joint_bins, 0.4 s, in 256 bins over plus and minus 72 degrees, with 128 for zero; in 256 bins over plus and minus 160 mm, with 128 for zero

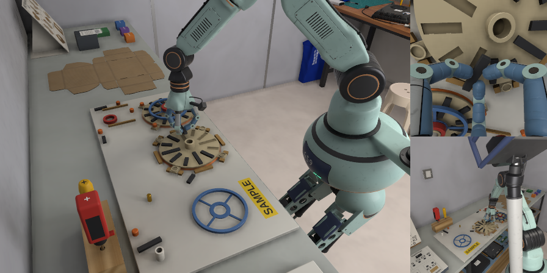R joints 27 30 100 18 42 -45, 443 -204 46, 5 12 -99, 100 7 6, 15, tips 0 -17 132, 13 7 132, -13 8 132. Torso joints 224. Base. Camera 644 650 678, -25 -76 -60, -95 32 0

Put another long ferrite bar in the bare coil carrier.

128 131 129 131 124 126 20 128 128 128 128 128 128 128 128 128 128 128 128 128
